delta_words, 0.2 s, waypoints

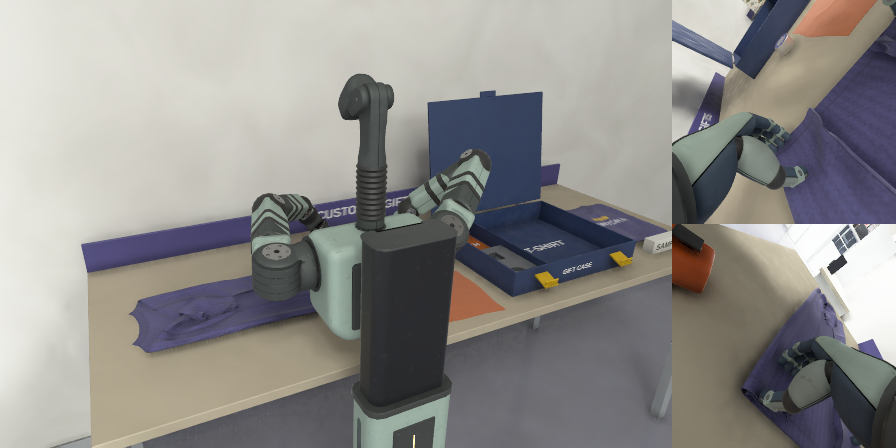R 85 789 1334, -1 100 -1, -91 -1 -41, 41, tips 13 13 104, 18 66 105, 4 66 105, -10 66 102. L -5 788 1527, 0 100 -1, -91 0 -42, 40, tips 13 -13 104, 18 -66 105, 3 -66 105, -10 -66 102. Base. Camera 813, 0 40 92, 100 1 0

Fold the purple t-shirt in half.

R down 3 open 1t500500500i500500500m500499500r500500500 L down 3 open 1t500501500i500500500m500500500 B500500500
